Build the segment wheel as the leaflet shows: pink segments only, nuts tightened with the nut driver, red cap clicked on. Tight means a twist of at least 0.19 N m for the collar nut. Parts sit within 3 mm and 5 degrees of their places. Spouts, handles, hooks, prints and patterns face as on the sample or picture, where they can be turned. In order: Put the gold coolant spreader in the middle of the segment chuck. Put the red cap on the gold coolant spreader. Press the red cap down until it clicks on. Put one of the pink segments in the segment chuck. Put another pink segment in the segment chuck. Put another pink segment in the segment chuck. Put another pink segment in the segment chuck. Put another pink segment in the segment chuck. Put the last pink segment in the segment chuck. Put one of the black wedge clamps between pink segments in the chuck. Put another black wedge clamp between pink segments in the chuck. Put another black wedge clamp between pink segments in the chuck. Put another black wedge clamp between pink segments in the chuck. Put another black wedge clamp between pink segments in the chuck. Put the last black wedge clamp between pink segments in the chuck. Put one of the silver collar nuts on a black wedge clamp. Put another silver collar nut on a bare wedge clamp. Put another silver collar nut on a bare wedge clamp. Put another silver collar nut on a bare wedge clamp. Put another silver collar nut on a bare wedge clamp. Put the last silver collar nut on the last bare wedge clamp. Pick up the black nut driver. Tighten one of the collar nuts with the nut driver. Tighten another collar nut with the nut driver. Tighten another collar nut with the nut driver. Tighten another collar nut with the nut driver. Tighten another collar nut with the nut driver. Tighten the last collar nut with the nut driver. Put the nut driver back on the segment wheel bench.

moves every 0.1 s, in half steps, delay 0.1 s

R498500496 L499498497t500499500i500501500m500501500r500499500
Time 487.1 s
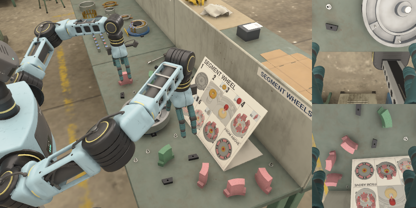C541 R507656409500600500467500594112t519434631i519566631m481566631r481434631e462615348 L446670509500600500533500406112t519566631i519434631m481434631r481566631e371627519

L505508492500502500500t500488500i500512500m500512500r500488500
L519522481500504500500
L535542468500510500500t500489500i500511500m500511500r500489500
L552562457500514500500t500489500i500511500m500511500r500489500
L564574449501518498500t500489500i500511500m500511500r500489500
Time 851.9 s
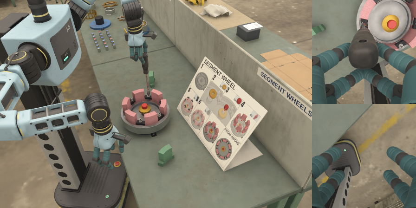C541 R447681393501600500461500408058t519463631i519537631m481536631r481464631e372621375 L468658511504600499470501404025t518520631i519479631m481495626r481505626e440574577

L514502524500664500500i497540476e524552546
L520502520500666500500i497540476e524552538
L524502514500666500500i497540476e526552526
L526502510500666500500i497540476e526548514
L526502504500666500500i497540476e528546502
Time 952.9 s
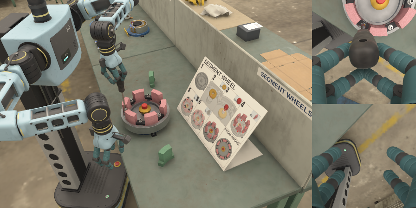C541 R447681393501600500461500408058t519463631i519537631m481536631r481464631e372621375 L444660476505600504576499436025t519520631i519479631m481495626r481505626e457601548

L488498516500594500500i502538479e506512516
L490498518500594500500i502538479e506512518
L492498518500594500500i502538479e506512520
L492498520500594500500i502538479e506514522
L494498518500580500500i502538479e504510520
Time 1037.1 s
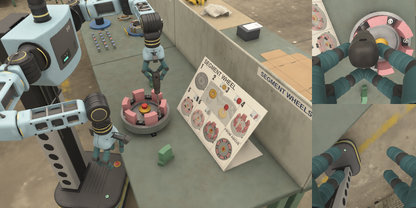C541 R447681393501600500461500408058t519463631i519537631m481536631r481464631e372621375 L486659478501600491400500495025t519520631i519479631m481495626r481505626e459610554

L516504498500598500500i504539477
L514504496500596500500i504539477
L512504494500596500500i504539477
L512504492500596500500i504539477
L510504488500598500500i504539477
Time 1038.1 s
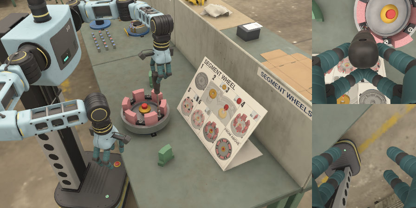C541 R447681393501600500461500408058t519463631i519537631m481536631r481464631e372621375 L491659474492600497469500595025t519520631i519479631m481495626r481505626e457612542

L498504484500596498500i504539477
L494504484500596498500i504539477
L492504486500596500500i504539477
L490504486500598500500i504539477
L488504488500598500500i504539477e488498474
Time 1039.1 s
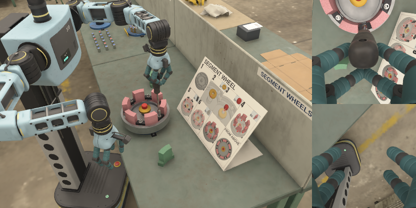C541 R447681393501600500461500408058t519463631i519537631m481536631r481464631e372621375 L489659468496600507583500555025t519520631i519479631m481495626r481505626e453612531

L480504498500596500500i504539477
L480502500498596500500i504539477e506496516
L480502502498598502500i504539477
L480502506500598502500i504539477
L480504508500598502500i504539477
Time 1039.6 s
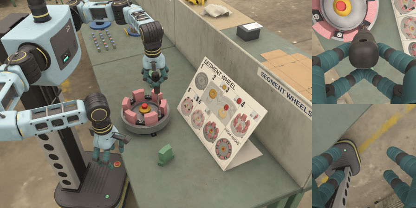C541 R447681393501600500461500408058t519463631i519537631m481536631r481464631e372621375 L486659467501600508600499494025t519520631i519479631m481495626r481505626e454611533

L480504510500598500500i504539477
L482502512500596500500i504539477
L484502514500596500500i504539477e510500530
L486502516500598502500i504539477e510500530
L486502518500598502500i504539477e510500532
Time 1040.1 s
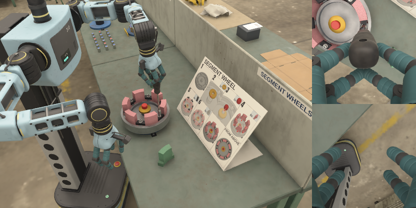C541 R447681393501600500461500408058t519463631i519537631m481536631r481464631e372621375 L483659469506600506576499435025t519520631i519479631m481495626r481505626e456612538

L488502518500594502500i504539477e510504528
L492502514500568502500i504539477e506504522
Li504539477
Li504539477
Li504539477
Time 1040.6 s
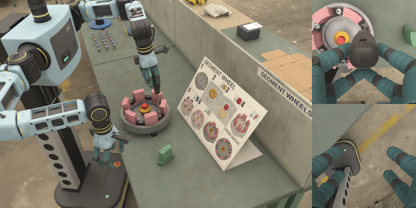C541 R447681393501600500461500408058t519463631i519537631m481536631r481464631e372621375 L481659471508600503532500405025t519520631i519479631m481495626r481505626e458611544

Li504539477
L496502504500502500500i504539477
Li504539477
Li504539477
L498502502i504539477
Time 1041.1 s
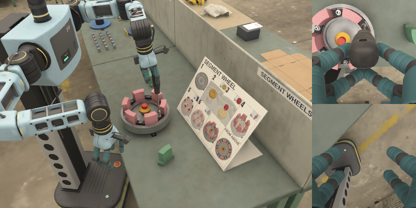C541 R447681393501600500461500408058t519463631i519537631m481536631r481464631e372621375 L481659471508600502529500404025t519520631i519479631m481495626r481505626e458611544

Li504539477
L498498502500496500500i504539477
L498494500500488500500i504539477
L502494496500458500500i504539477
L506494490500424500500i504539477
L510496486500390500500i504539477
L512498486500366500500i504539477e484496452
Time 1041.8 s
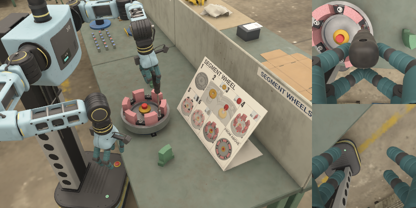C541 R447681393501600500461500408058t519463631i519537631m481536631r481464631e372621375 L482659470507600504545500411025t519520631i519479631m481495626r481505626e457611542

L518498488500352500500i504538477e482498450
L520498492500346500500i504538477e482498452
L524498496500344498500i504538477e482500458
L524498502500344498500i504539477e486502464
L524498508500344498500i504539477e490504476
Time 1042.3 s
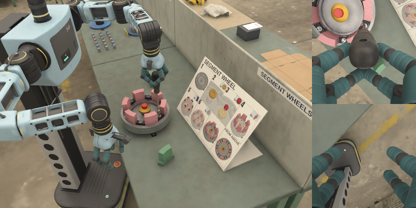C541 R447681393501600500461500408058t519463631i519537631m481536631r481464631e372621375 L485659468500600508599501486025t519520631i519479631m481495626r481505626e454611534

L522498514500342498500i504539477e496504488
L518498518500342498500i504539477e502504502
L516498522500342498500i504539477e506502518
L512498526500344500500i504538477e512502528
L508498530500344500500i504538477e514502546
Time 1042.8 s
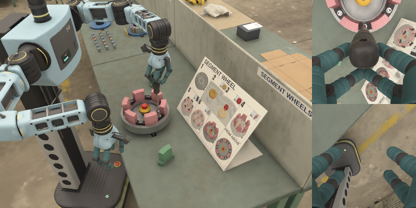C541 R447681393501600500461500408058t519463631i519537631m481536631r481464631e372621375 L490659469494600505561500579025t519520631i519479631m481495626r481505626e454612533

L500498530498344500500i504538477e521500552
L496498530498350500500i504539477e521500554
L494498524500388500500i504539477e512500542
L494498514500434502500i504539477
Li504539477
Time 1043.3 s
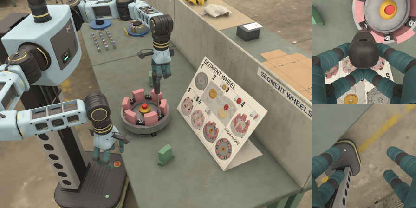C541 R447681393501600500461500408058t519463631i519537631m481536631r481464631e372621375 L491659474493600497467500594025t519520631i519479631m481495626r481505626e457612543

Li504538477
Li504538477
Li504538477
Li504539477
L498500508500504500500i504539477
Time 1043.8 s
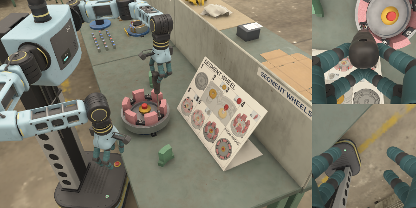C541 R447681393501600500461500408058t519463631i519537631m481536631r481464631e372621375 L491659474493600497455500589025t519520631i519479631m481495626r481505626e458612544

L500500508500510500500i504539477
L500504506500520500500i504539477
L500506500498532500500i504538477
L500506496498552500500i504538477
L500504492500570500500i504539477
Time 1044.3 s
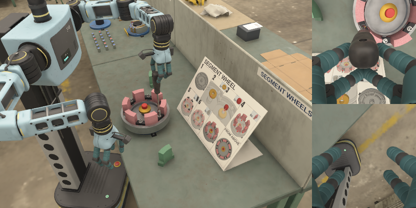C541 R447681393501600500461500408058t519463631i519537631m481536631r481464631e372621375 L491659475492600497466500594025t519520631i519479631m481495626r481505626e458612543

L500504490500582500500i504539477
L500504488500588498500i504539477
L498504488500590498500i504539477
L496504488500590498500t499476490i504539477e488498466
L492504488500590500500i504539477e486496470
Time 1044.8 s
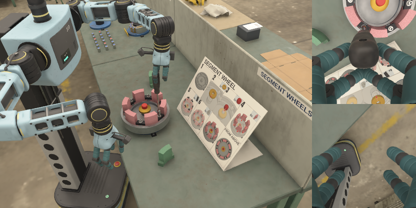C541 R447681393501600500461500408058t519463631i519537631m481536631r481464631e372621375 L491659472492600501520500598025t519520631i519479631m481495626r481505626e456613538

L492504488500590500500i504539477
L490504488500592500500i504539477
L490504490500592498500i504539477
L486500492500590498500i504539477
L484500494500590500500i504539477
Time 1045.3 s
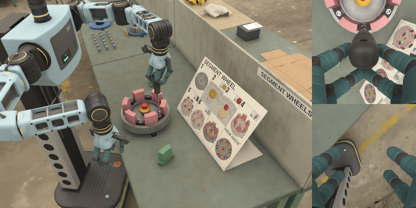C541 R447681393501600500461500408058t519463631i519537631m481536631r481464631e372621375 L490660470494600506572500569025t518520631i519479631m481495626r481505626e454612533

L482500496500590500500t501476490i503539477
L484500498498590500500i503539477e502498502
L482500500498590500500i503539477e504494510
L482500502498590500500i503539477e506494510
L482500504500592500500i503539477e504494514
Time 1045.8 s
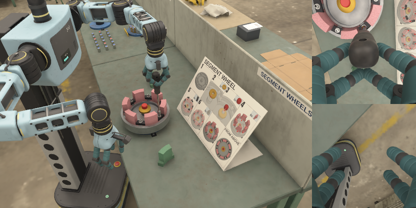C541 R447681393501600500461500408058t519463631i519537631m481536631r481464631e372621375 L487660468499600508599500516025t519520631i519479631m481495626r481505626e454612533

L482500504500592500500t499476490i503539477
L482500506500592500500i503539477
L484500508500588500500i503539477
L486500508500572500500i503539477
L490500508500556502500i503539477
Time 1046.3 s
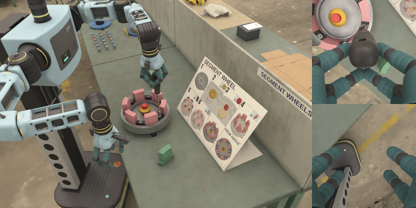C541 R447681393501600500461500408058t519463631i519537631m481536631r481464631e372621375 L484660469504600507590500457025t519520631i519479631m481495626r481505626e455611537

L492500508500542502500i503539477
L500498502500486500500i503539477
Li503539477
Li503539477
Li503539477
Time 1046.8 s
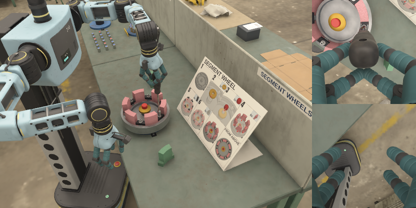C541 R447681393501600500461500408058t519463631i519537631m481536631r481464631e372621375 L484660469504600507587500451025t518520631i519479631m481495626r481505626e456612538

Li503539477
L498498502500496500500i503539477
L498498502500492500500i503539477
L498494502500490500500i503539477
L498488502i503539477
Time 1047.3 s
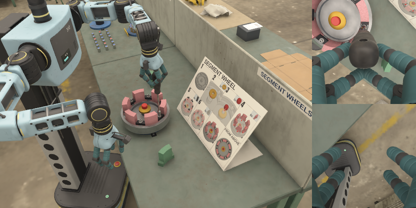C541 R447681393501600500461500408058t519463631i519537631m481536631r481464631e372621375 L484660469504600507589500455025t518520631i519479631m481495626r481505626e456612537

L498472500i503539477
L496450498i503539477
L496438494500490500500i503539477
L494440492500474500500i503539477
L494446492500450500500i503539477e480470470
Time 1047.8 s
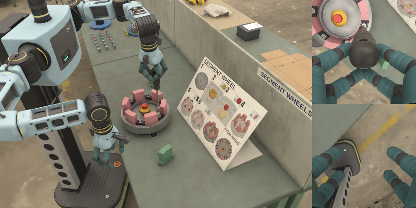C541 R447681393501600500461500408058t519463631i519537631m481536631r481464631e372621375 L484652468503600507591500459025t518520631i519479631m481495626r481505626e455609536

L490446492500428500500i503539477
L484444496500406498500i503539477
L472442504500386498500i503538477
L460452516500368500500i503538477e500478514
L452470532500354500500i502539477e514486542
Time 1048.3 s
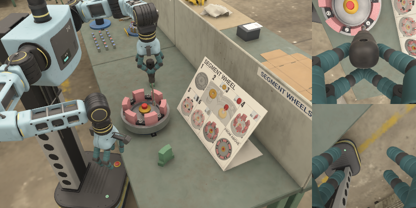C541 R447681393501600500461500408058t519463631i519537631m481536631r481464631e372621375 L481642467500600508599499513025t518520631i519479631m481495626r481505626e452604531

L450490545500346500500i502539477e525496562
L455506554500342500500i502539477e529504578
L459516558500340502500i502539477e527506586
L465522560500340502500i502539477e523508588
L469524562500340502500i502539477e517504590
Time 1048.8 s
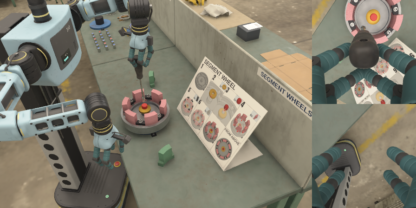C541 R447681393501600500461500408058t519463631i519537631m481536631r481464631e372621375 L473641475494600503539499592025t518520631i519479631m481495626r481505626e456603544

L475522564500340502500i502538477e511500590
L483518566500338502500i502538477e505496590
L491512568500338502500i502539477e499492588
L501506568500340502500t501476490i502539477e493486582
L511496564498340502500i502539477
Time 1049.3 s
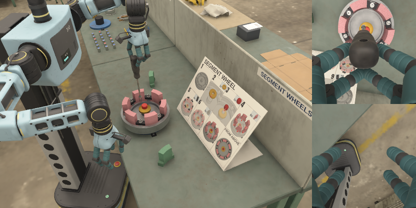C541 R447681393501600500461500408058t519463631i519537631m481536631r481464631e372621375 L470645486494600496437500578025t518520631i519479631m481495626r481505626e458602561

L523488558498340502500i502539477
L533478552500340500500i502539477
L542476542500340500500i502539477e484470528
L552476531500340500500i502538477e486468512
L556488519500342500500i502538477e490472496
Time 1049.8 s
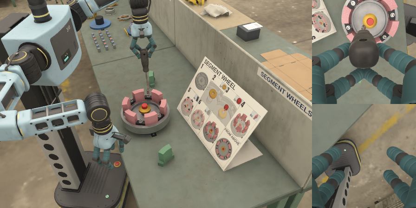C541 R447681393501600500461500408058t519463631i519537631m481536631r481464631e372621375 L476642496501600493402499482025t519520631i519479631m481495626r481505626e455598573

L556506507500348500500i502538477e496482484
L546528500500358500500i502539477e500490476
L532542496500372498500i502539477
L518548494500390498500i502539477
L508548496500408498500i502539477
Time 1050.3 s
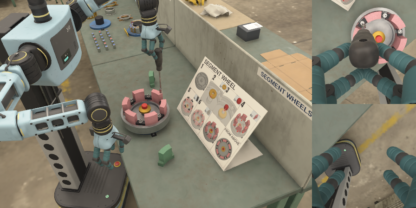C541 R447681393501600500461500408058t519463631i519537631m481536631r481464631e372621375 L485646497506600497459499409025t519520631i519479631m481495626r481505626e454595571

L502544496500428498500i502539477
L498538496500448498500i502538477
L498530498500466498500i502538477
Li502538477
Li502539477
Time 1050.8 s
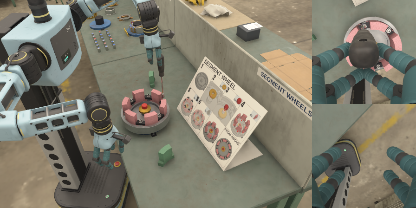C541 R447681393501600500461500408058t519463631i519537631m481536631r481464631e372621375 L486654496507600500500500400025t519520631i519479631m481495626r481505626e455596568

Li502539477
Li502539477
Li502539477
Li502538477
L496506500498502500500i502538477
L492518498498506500500i502538477
L490524500500514500500i502539477
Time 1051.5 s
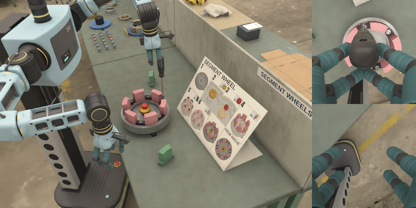C541 R447681393501600500461500408058t519463631i519537631m481536631r481464631e372621375 L486655496508600500502500400025t519520631i519479631m481495626r481505626e456596568

L492522504500526500500i502539477
L496516512500556500500i502539477e502510514
L502508518500596500500i502539477e502514524
L506502524500630500500i502538477e502520530
L512500526500652500500i502538477e504528528
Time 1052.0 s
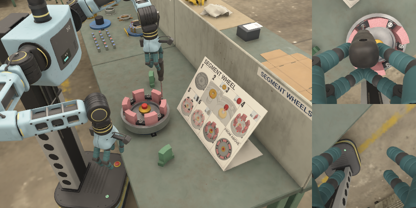C541 R447681393501600500461500408058t519463631i519537631m481536631r481464631e372621375 L486659497507600497468500405025t519520631i519479631m481495626r481505626e456599570

L516500524500662500500i502538477e504530522
L522500520500666500500i502539477e506530512
L524500514500666500500i502539477e508528498
L526500508500666500500i502539477e510528486
L526500500498668500500i502539477e512526472
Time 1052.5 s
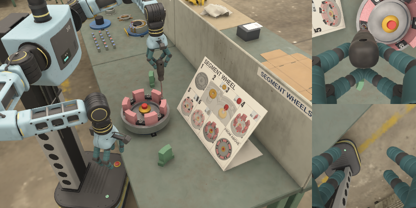C541 R447681393501600500461500408058t519463631i519537631m481536631r481464631e372621375 L490659500501600493401499484025t519520631i519479631m481495626r481505626e457604574

L526500494500668500500i502539477e512524460
L524500488500668500500i502539477e510518452
L518500482500666500500i502539477e507514446
L514498478498666500500i502538477e507514442
L508498476498668500500i502539477e505512442
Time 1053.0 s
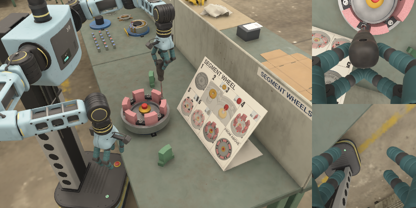C541 R447681393501600500461500408058t519463631i519537631m481536631r481464631e372621375 L494659498493600497442499582025t519520631i519479631m481495626r481505626e459608567

L502498474500668500500i502539477e501508444
L494498474500668498500i502539477e501504448
L488500474500668500500i502539477e498502458
L482500478500666500500i502539477e498502470
L478498482500666500500i502538477e500502478
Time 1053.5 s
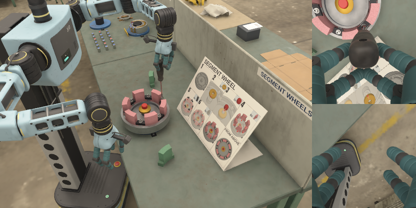C541 R447681393501600500461500408058t519463631i519537631m481536631r481464631e372621375 L495659493494600505549499587025t519520631i519479631m481495626r481505626e459609557

L474498486500666500500i502538477e500502490
L472498492500668500500i502539477e500502504
L470498498500666500500i502539477e500500516
L470498506500666502500i502539477e502504522
L470498512500666502500i502539477e502504530
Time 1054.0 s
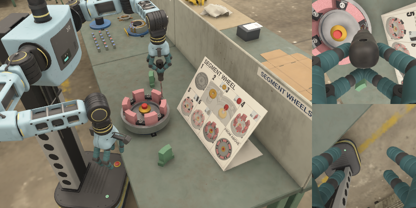C541 R447681393501600500461500408058t519463631i519537631m481536631r481464631e372621375 L490659490501600508600499494025t519520631i519479631m481495626r481505626e459610556

L472500516500666502500i502538477e500504540
L476500522500666500500i502538477
L482498522500638500500i502538477e502520536
L488498516500590500500i502538477
L494498510500546500500i502539477
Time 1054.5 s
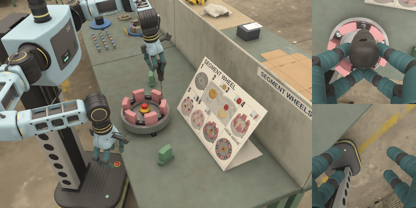C541 R447681393501600500461500408058t519463631i519537631m481536631r481464631e372621375 L486659493507600503545499410025t519520631i519479631m481495626r481505626e460611564

Li502539477
Li502538477
Li502538477
Li502538477
L498496502500498500500i502538477
L498492502500496500500i502538477
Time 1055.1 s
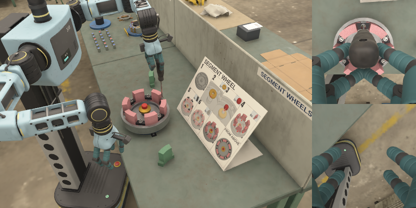C541 R447681393501600500461500408058t519463631i519537631m481536631r481464631e372621375 L485659493507600502533499405025t519520631i519479631m481495626r481505626e460613566

L500490498500476500500i502538477
L502492494500442500500i502538477
L506494488500406500500i502538477
L512498486500374498500i502538477
L518498486500356498500i502538477e500496456
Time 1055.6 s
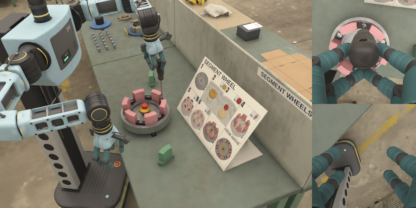C541 R447681393501600500461500408058t519463631i519537631m481536631r481464631e372621375 L486658493506600504554500416025t519520631i519479631m481495626r481505626e460612563

L522498490500346498500i502538477e498492460
L524498494500342498500i502538477e498492462
L524498500500340498500i502538477e498496470
L524498506500338498500i502538477e498500480
L524498512500338498500i502538477e500500486
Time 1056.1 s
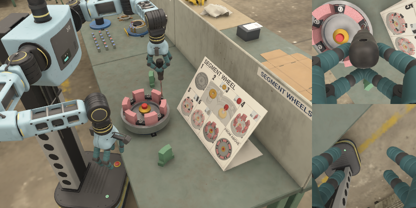C541 R447681393501600500461500408058t519463631i519537631m481536631r481464631e372621375 L490658490500600508600500501025t519520631i519479631m481495626r481505626e460611556

L522498518500338500500i502538477e500502498
L518498524500340500500i502538477e500502512
L512498528500340500500i502538477e502504522
L508498530500340500500i502538477e502504530
L502498530500338500500i502538477e500498538
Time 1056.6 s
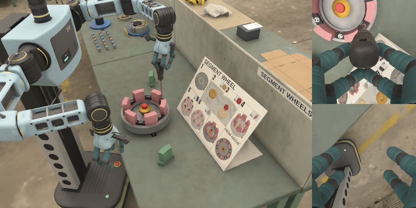C541 R447681393501600500461500408058t519463631i519537631m481536631r481464631e372621375 L495658493494600504546499589025t519520631i519479631m481495626r481505626e460611557

L496498530500338500500i502538477
L490498528500338500500i502538477
L484498526500340500500i502538477
L478498524500340500500i502538477e495494550
L474498520498338500500i502538477e493492550
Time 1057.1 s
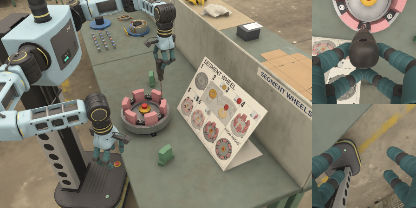C541 R447681393501600500461500408058t519463631i519537631m481536631r481464631e372621375 L494658498494600497443499582025t519520631i519479631m481495626r481505626e460611566

L472498514498338500500i502538477e492486540
L470498508498338500500i502538477e492484530
L470498502498338500500i502538477e494482518
L470498496498338502500i502538477e496482506
L472498490498338500500i502538477e496478498
